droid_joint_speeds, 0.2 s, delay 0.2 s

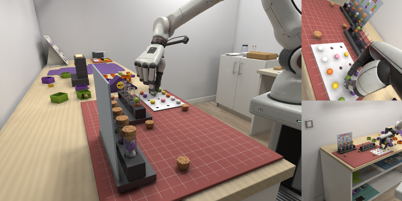R joints 47 26 94 27 67 -116, 564 -331 41, 2 1 -100, 89 45 2, 2, tips 22 50 176, 23 83 178, 9 62 92, -14 59 81, -31 59 74. Torso joints 427. Camera 1007 302 277, -52 -78 -35, -83 56 -2

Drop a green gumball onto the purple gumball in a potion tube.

[-0.31, 0.03, -0.35, -0.14, 0.06, 0.48, 1.00, 0.000, 0.000, 0.000, 0.000, 0.000, 0.000, 0.000, 0.000, 0.000, 0.000, 0.000, 0.000, 0.000, 0.000, 0.000, 0.000]
